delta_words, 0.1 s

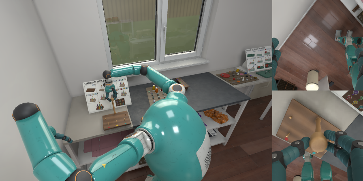R -244 698 925, 0 100 0, 63 1 77, 21, tips 0 -20 145, 12 18 147, -12 18 147. L -383 532 340, 0 100 0, 60 0 80, 126, tips 0 75 145, 12 -74 147, -12 -74 147. Base. Camera 892, -3 56 83, 100 6 0

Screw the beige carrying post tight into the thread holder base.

R away 1 ccw 25 open 4t500497500i500503500m500503500 L right 0 B500500500
